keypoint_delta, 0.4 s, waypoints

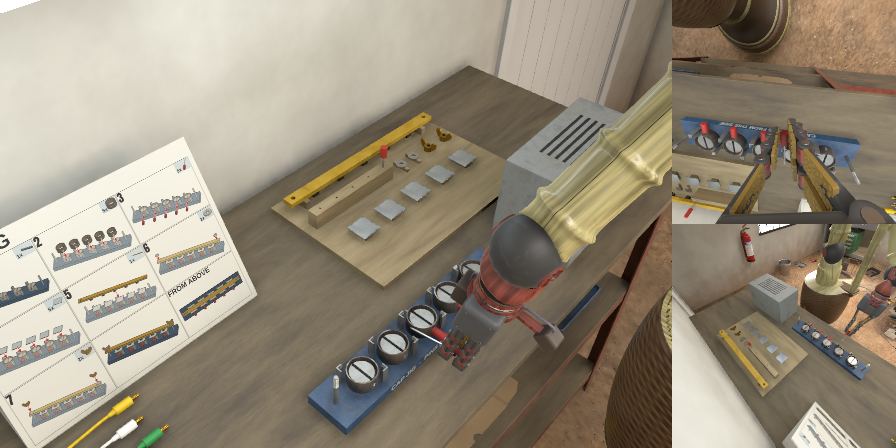R 177 791 599, -12 96 24, -60 13 -79, 12. Base. Camera 1740, 0 67 74, 100 0 0

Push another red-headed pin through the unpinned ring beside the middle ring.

R522549460474501490475493502 B500500500
